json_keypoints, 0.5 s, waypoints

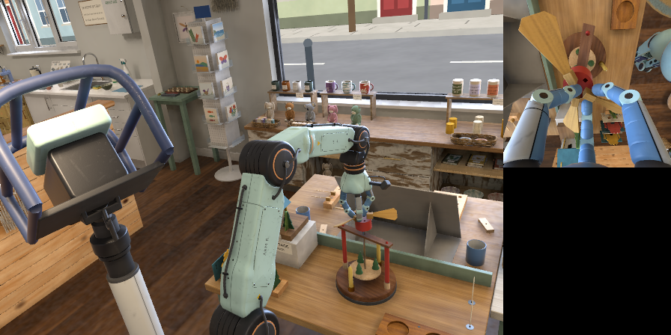R 48 -524 281, -4 1 -100, 30 95 -1, 19, tips 0 -18 146, 15 9 146, -15 9 147. Base. Camera -613 362 987, 72 -55 -42, -65 -74 -14
{"arm": {"points": [53.2, -525.1, 401.2, 42.3, -543.1, 281.5, 54.0, -505.7, 281.2], "thumb": [0.0, -17.5, 146.3], "index": [15.3, 8.5, 146.2], "middle": [-15.4, 8.7, 146.8]}, "base": [0.0, 0.0, 0.000]}

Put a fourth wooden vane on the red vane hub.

{"arm": {"points": [50.6, -510.4, 430.8, 41.0, -545.2, 314.3, 55.7, -504.1, 309.1], "thumb": [0.0, -19.6, 147.3], "index": [17.3, 9.5, 147.2], "middle": [-17.4, 9.7, 146.8]}, "base": [0.1, 0.0, 0.000]}
